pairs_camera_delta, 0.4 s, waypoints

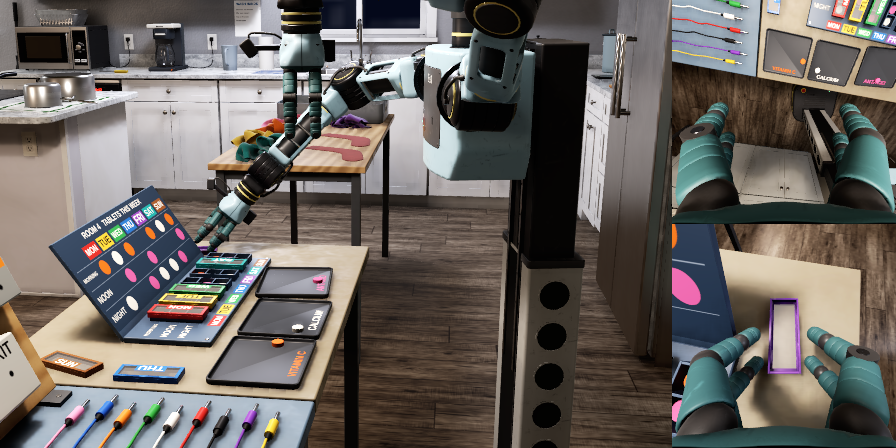R -309 36 1916, -66 73 16, -6 -26 96, 48, tips 19 -32 131, 19 32 131, -19 32 131, -19 -32 131. L -49 -153 1213, 1 96 26, -3 -26 96, 112, tips 19 66 131, 19 -66 131, -19 -66 131, -19 66 131. Base. Camera 572, -1 -96 -26

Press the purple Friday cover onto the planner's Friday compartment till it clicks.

R: position x=+0 y=+10 z=+3 rotation rx=-0.1 ry=+0.0 rz=+0.1 grip=-1 thumb thumb_x=+0 thumb_y=+0 thumb_z=+0 index index_x=+0 index_y=+0 index_z=+0 middle middle_x=+0 middle_y=+0 middle_z=+0 ring ring_x=+0 ring_y=+0 ring_z=+0 | L: position x=+0 y=+0 z=+0 | base forward=+0 left=+0 turn_left=+0.0
